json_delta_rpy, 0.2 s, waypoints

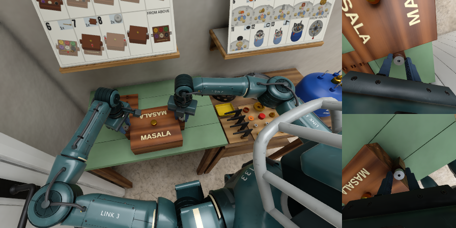R 425 154 97, 0 1 -100, -46 -89 -1, 33. L 429 407 99, 0 0 -100, -83 55 0, 33. Base. Camera 77 255 686, 54 -8 -84, -20 -98 -3

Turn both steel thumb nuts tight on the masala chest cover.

{"right": {"position": {"x": 0.2, "y": -0.1, "z": 0.2}, "rotation": {"roll": 0.0, "pitch": 0.0, "yaw": 27.5}}, "left": {"position": {"x": 0.0, "y": 0.0, "z": 1.0}, "rotation": {"roll": 0.0, "pitch": 0.0, "yaw": 28.0}}, "base": {"forward": 0.1, "left": 0.0, "turn_left": 0.0}}
